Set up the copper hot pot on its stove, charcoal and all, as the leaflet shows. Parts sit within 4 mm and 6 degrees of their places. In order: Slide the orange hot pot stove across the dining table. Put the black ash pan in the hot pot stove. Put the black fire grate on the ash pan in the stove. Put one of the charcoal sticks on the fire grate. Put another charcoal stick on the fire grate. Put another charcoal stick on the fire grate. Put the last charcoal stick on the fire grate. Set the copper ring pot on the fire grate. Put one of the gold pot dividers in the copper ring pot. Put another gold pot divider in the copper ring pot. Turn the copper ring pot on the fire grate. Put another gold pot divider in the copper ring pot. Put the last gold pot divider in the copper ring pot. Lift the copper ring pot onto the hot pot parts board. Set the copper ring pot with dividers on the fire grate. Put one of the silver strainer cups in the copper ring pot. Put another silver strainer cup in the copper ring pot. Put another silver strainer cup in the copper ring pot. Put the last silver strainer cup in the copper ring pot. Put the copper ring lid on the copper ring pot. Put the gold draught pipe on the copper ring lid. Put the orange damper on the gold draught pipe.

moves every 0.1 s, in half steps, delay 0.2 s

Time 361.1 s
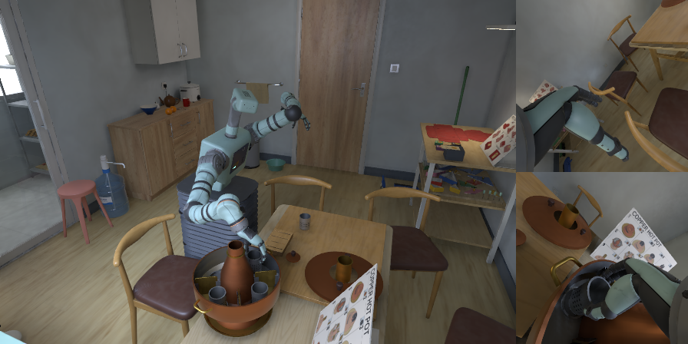C525 R492680471500600500584500446046t513509604i517567605m503567605e429670530 L562644735500600501412500547080t513510603i518411604m503410605e544605678

R499526504
R499522504
R499510502
R498500503
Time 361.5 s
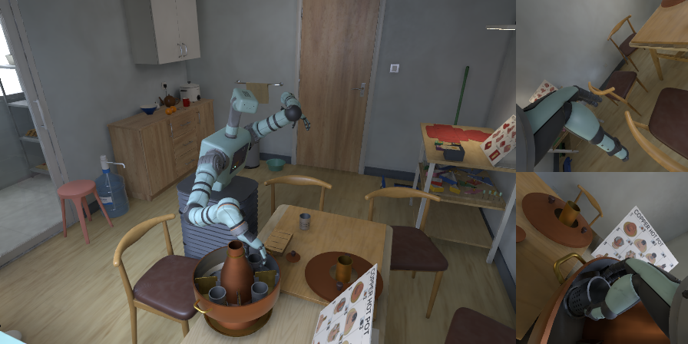C525 R493686471501600499584499446046t513509604i517567605m503567605e428674531 L562644735500600501412500547080t513510603i518411604m503410605e544605678

hold
hold
Rt500511499i500493499m501496499
Rt500504500i500498500m500499500
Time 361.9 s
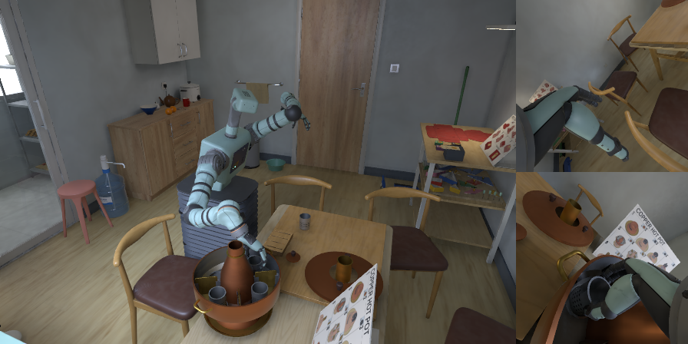C525 R493687471501600499584499446048t513508604i518568605m503568606e428674531 L562644735500600501412500547080t513510603i518411604m503410605e544605678

Rt500499500i500501500m500501500
Rt500499500i500501500m500501500
Rt500498500i500502500m500502500
Rt500498500i500502500m500503500
Rt500495500i500506500m500506500
Rt500493500i500509500m500509500
Rt500495500
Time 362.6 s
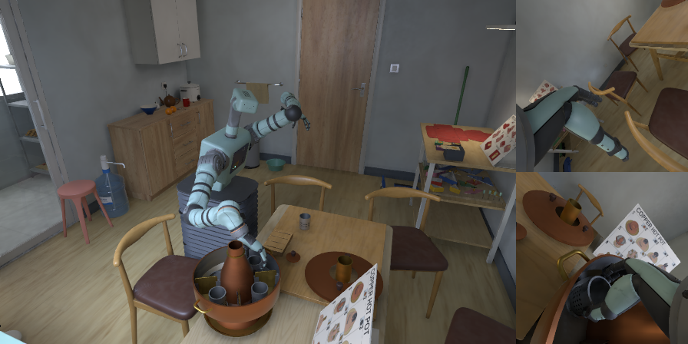C525 R493687471501600499584499446054t513505604i518571605m503572606e428675531 L562644735500600501412500547080t513510603i518411604m503410605e544605678

hold
hold
hold
R499492502
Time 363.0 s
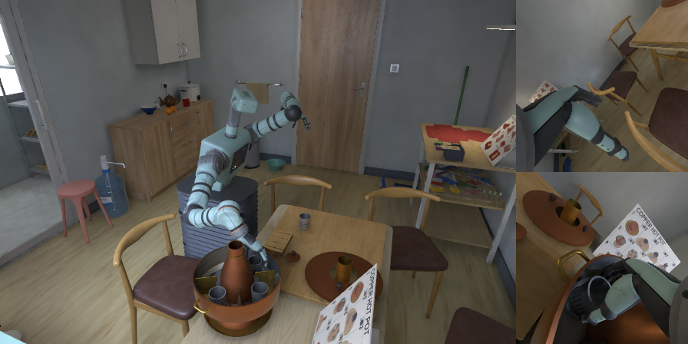C525 R493687471501600499584499446066t513500604i518579605m503579606e428675531 L562644735500600501412500547080t513510603i518411604m503410605e544605678

R499476502
R500456503
R501432506
R503420510
R510436523e512470491
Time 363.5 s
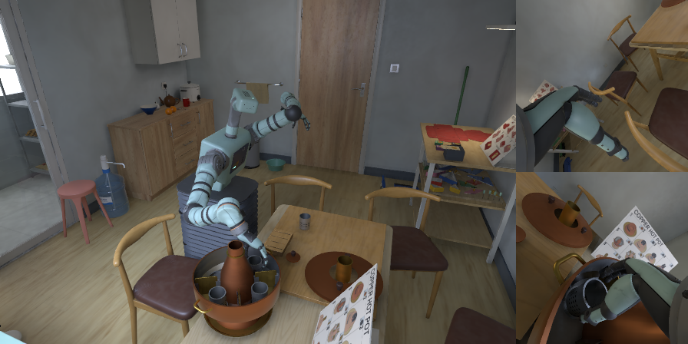C525 R493678471501600499584499446066t513500604i518579605m503579606e428669529 L562644735500600501412500547080t513510603i518411604m503410605e544605678

R519462540
R533488561500502500500
R544506580500504500500
R550514589501504498500
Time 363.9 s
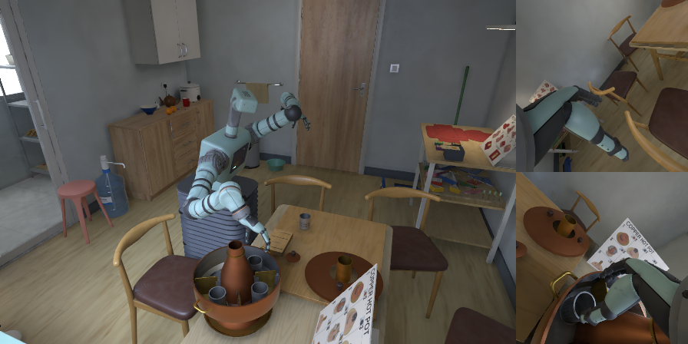C525 R498670479500600498584499446066t513500604i518579605m503579606e428665528 L562644735500600501412500547080t513510603i518411604m503410605e544605678

R550516592e506514502
R550516592503502500500e514512501
R551516590e521506499
R551516590501502498500e525500497
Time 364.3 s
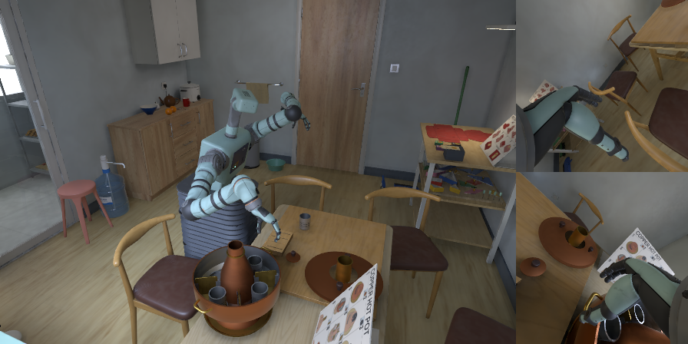C525 R509674498500600499582499443066t513500604i518579605m503579606e428668529 L562644735500600501412500547080t513510603i518411604m503410605e544605678

R550516592501504498500e531498496
R550516592e542498497
R552516593503502500500e551500499
R551516590e560504501
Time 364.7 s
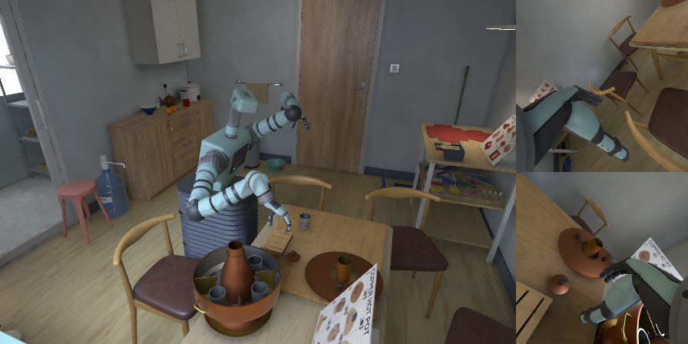C525 R520678518500600499581499441066t513500604i518579605m503579606e434667528 L562644735500600501412500547080t513510603i518411604m503410605e544605678

R551516590501502498500e568508504
R551516590501504498500e574510509
R551514590e577512514
R550514592501502498500e582514521
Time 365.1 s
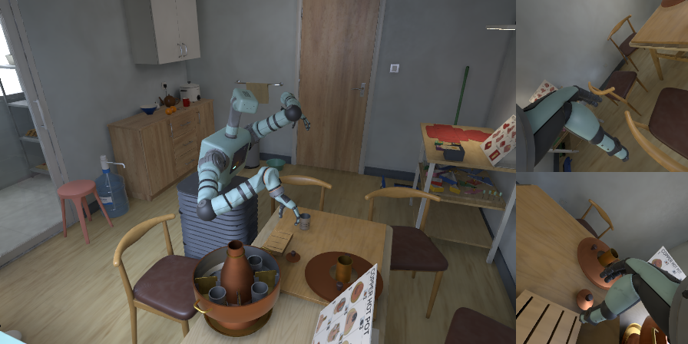C525 R532683537500600499579500439066t513500604i518579605m503579606e448668529 L562644735500600501412500547080t513510603i518411604m503410605e544605678

R549516591e583514527
R549516591501502498500e584514532
R548516588503504500500e582514538
R541524575
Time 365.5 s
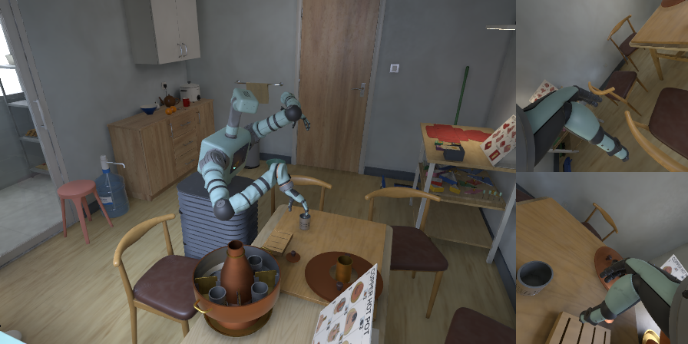C525 R542686555500600499578500438066t513500604i518579605m503579606e466670534 L562644735500600501412500547080t513510603i518411604m503410605e544605678

R530530559
R516534535500500500500
R505530516
R499516504
